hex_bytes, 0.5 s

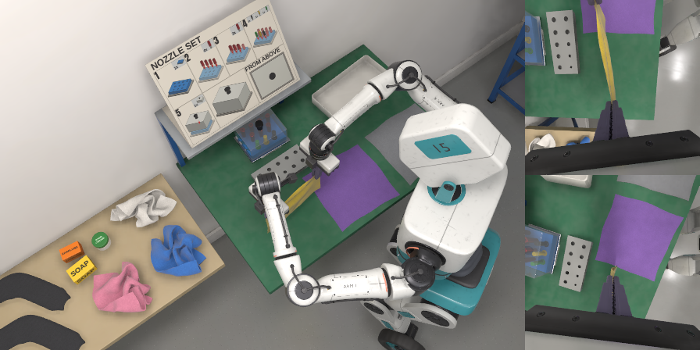R 31 1593 830, -6 100 6, 67 9 -73, 2. L -126 1593 685, -6 100 6, 67 9 -74, 2. Base. Camera 1763, -8 88 46, 100 9 0

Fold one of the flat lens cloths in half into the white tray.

BF865A7FB9357C066EFBEC107AA7E092F7D266EFB9800800800
